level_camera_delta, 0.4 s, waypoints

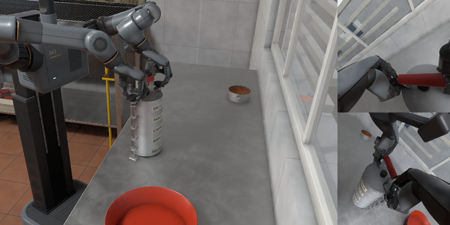R -108 498 1037, 0 100 0, 99 0 16, 20, tips 17 29 123, 25 66 124, 6 65 124, -13 40 65. L -24 498 1159, 0 100 1, -100 0 -1, 20, tips 17 -29 123, 25 -66 124, 6 -66 124, -13 -41 65. Base. Camera 764, 2 47 88, 100 -3 0

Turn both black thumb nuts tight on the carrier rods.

R502499501500543500485t502524492i499490497m500488495r500500496 L500499501499579501485t503476491i499511497m500513495r500500497 B500500500
